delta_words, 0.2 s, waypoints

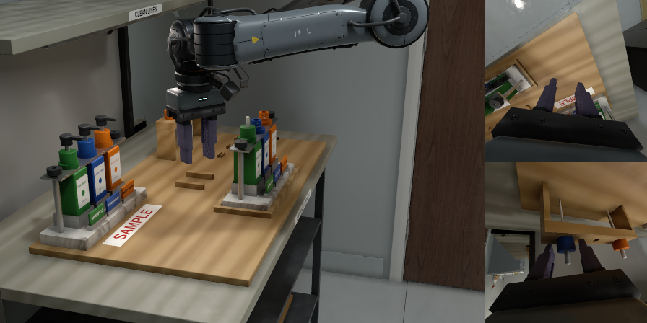R -149 438 1757, -69 71 -17, 23 0 -97, 48. L -83 379 1091, 0 100 0, -82 0 -57, 37. Base. Camera 580, 0 34 94, 100 0 0

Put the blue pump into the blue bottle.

R left 1 down 2 tipaway 0 L right 0 B500500500
